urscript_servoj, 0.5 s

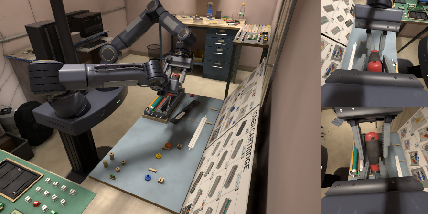R joints 26 52 60 87 -23 53 -61, 518 -1 184, 0 72 -70, 100 1 1, 26. L joints 22 42 48 86 -8 55 -71, 518 28 209, 1 -70 -71, -100 -1 0, 50. Torso joints 518. Base. Camera 818 -738 636, -36 75 -55, 91 42 -2
servoj([0.4550, 0.9113, 1.0430, 1.5242, -0.4101, 0.9235, -1.0624]) # right
rq_move(194) # right
servoj([0.3905, 0.7345, 0.8384, 1.5073, -0.1364, 0.9626, -1.2329]) # left
rq_move(140) # left
set_torso([0.518])
set_base([0.000, 0.000, 0.0000])

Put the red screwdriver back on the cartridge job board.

servoj([0.4577, 0.9114, 1.0422, 1.5145, -0.4101, 0.9353, -1.0683]) # right
rq_move(255) # right
servoj([0.4758, 0.5931, 0.8347, 1.4117, -0.1136, 1.2050, -1.1023]) # left
set_torso([0.517])
